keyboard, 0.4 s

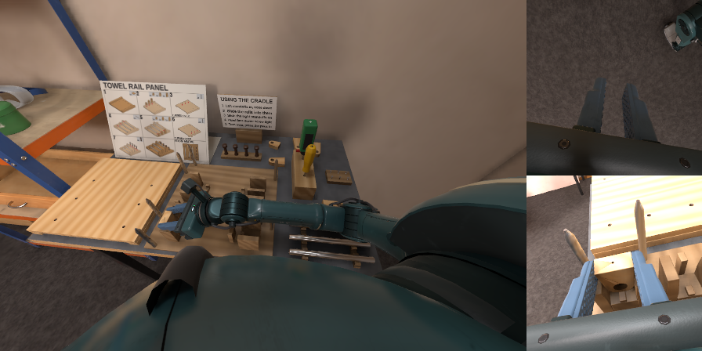R -257 434 236, -92 39 9, 10 1 99, 38. L -481 361 21, 0 100 -1, 90 0 -43, 20. Base. Head -20 48. Camera 527, 0 74 67, 100 0 0

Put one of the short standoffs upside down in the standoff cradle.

R> z10
